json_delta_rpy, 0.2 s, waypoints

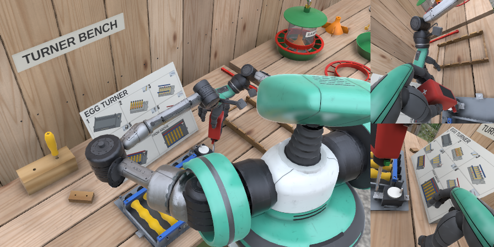R 565 -74 99, -8 21 -97, 20 96 19, 69, tips 15 5 124, 24 89 126, 6 88 125, -10 41 66, -21 39 60. L 426 -12 231, 1 0 -100, -76 65 -1, 35, tips 15 -22 124, 23 -72 125, 6 -72 125, -10 -43 56, -22 -42 51. Base. Camera -401 447 1123, 66 -28 -70, -38 -93 1

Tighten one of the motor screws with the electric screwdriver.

{"right": {"position": {"x": -0.2, "y": 0.4, "z": 0.1}, "thumb": {"thumb_x": 0.0, "thumb_y": 0.1, "thumb_z": 0.0}, "index": {"index_x": 0.0, "index_y": 0.2, "index_z": 0.0}, "middle": {"middle_x": 0.0, "middle_y": 0.2, "middle_z": 0.0}, "little": {"little_x": 0.2, "little_y": -0.1, "little_z": 0.0}}, "left": {"position": {"x": 0.3, "y": 5.4, "z": -1.4}, "grip": 0.22, "thumb": {"thumb_x": 4.0, "thumb_y": -46.0, "thumb_z": -21.0}, "index": {"index_x": -2.3, "index_y": 26.0, "index_z": -9.0}, "middle": {"middle_x": -0.5, "middle_y": 24.8, "middle_z": -10.2}, "ring": {"ring_x": -0.1, "ring_y": -0.2, "ring_z": -0.4}, "little": {"little_x": 0.4, "little_y": 0.0, "little_z": 0.2}}, "base": {"forward": 0.0, "left": 0.1, "turn_left": 0.0}}
